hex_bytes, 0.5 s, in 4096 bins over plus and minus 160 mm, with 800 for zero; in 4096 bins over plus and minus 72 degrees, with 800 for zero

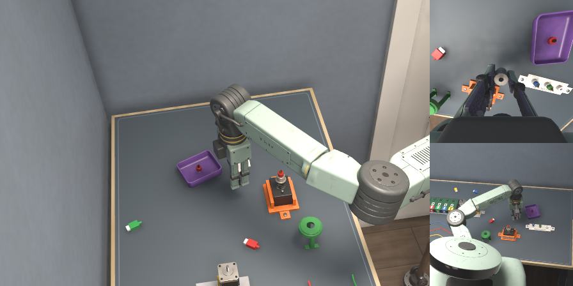R -36 1119 914, 0 100 0, -37 0 93, 24. Base. Camera 1190, -6 74 68, 100 8 0

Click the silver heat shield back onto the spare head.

587664447800800800FFF800800800
